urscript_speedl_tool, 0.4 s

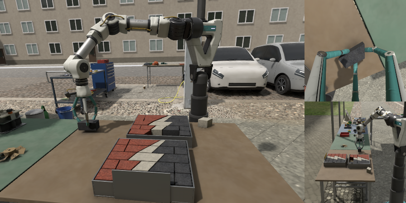R -358 349 822, 0 100 0, -41 0 91, 52, tips 0 -28 199, 32 20 199, -27 16 199. Base. Camera 404, -1 28 96, 100 2 0

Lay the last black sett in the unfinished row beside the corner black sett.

speedl(in_tool([-0.064, -0.061, -0.115, 0.00, 0.00, 0.00]), a=5)
rq_move(201)
set_thumb([0.000, 0.000, 0.000])
set_index([0.000, 0.000, 0.000])
set_middle([0.000, 0.000, 0.000])
set_base([0.000, 0.000, 0.000])
